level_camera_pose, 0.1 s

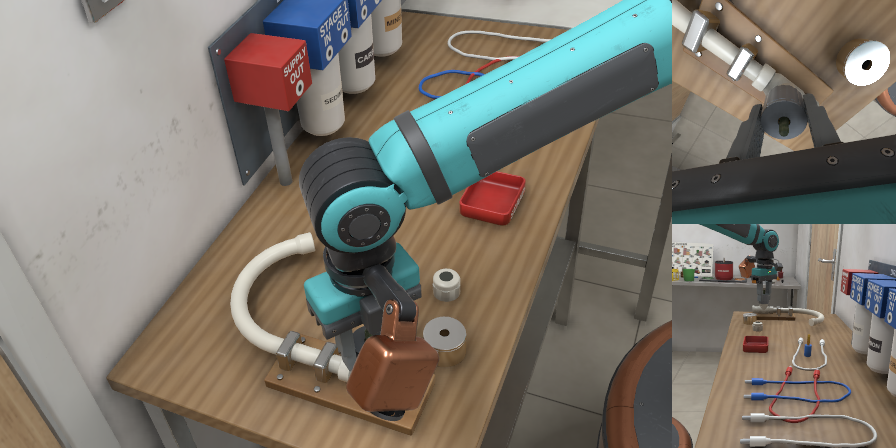R -38 671 533, 0 100 0, 90 0 44, 42. Camera 755, -8 67 74, 99 11 0
R491668383500600500590500544042

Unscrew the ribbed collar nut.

R491667383500600500552500586032
